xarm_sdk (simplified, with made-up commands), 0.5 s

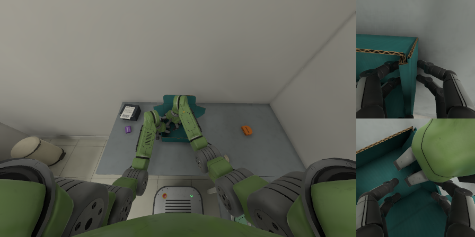R 552 61 80, 6 29 -95, 45 85 29, 72, tips 18 -43 147, 18 46 147, -18 43 146, -18 -43 147. L 521 112 22, 18 -13 -97, 4 99 -12, 22, tips 18 10 143, 18 -28 139, -18 -28 139, -18 9 144. Base. Head 0 55. Camera 105 1 795, 57 0 -82, 0 -100 0
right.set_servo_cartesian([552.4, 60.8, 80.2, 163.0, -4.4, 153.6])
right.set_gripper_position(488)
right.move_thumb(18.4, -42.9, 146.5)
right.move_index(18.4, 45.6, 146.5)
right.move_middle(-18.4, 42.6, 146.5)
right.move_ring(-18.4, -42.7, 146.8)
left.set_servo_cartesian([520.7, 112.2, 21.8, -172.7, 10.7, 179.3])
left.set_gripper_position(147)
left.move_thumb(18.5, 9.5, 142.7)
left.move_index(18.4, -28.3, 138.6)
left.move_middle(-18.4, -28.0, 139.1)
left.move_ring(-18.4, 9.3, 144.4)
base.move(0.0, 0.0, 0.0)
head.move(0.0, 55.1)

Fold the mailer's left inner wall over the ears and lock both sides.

right.set_servo_cartesian([552.6, 59.3, 82.6, 163.5, -4.3, 153.5])
right.set_gripper_position(459)
right.move_thumb(18.4, -43.6, 146.8)
right.move_index(18.4, 41.6, 147.0)
right.move_middle(-18.4, 42.7, 146.4)
right.move_ring(-18.4, -43.4, 146.7)
left.set_servo_cartesian([520.8, 112.0, 21.8, -172.7, 10.7, 179.3])
left.set_gripper_position(135)
left.move_thumb(18.6, 8.2, 142.6)
left.move_index(18.4, -27.4, 138.4)
left.move_middle(-18.4, -27.7, 139.0)
left.move_ring(-18.4, 8.5, 144.0)
base.move(0.1, 0.0, 0.0)
